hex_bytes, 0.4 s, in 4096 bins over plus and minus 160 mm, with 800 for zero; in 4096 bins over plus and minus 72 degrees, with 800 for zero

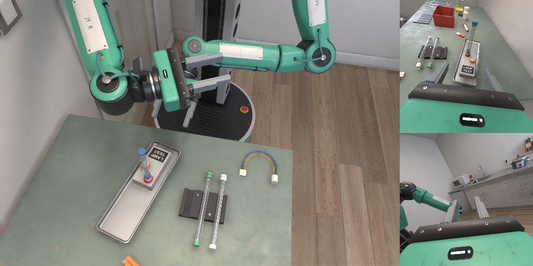R 47 418 448, 97 -6 25, 26 24 -94, 40. L -71 689 536, -30 45 -84, -94 1 34, 85. Camera 824, 1 82 58, 100 -2 0

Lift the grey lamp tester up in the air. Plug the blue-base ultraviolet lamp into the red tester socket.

done
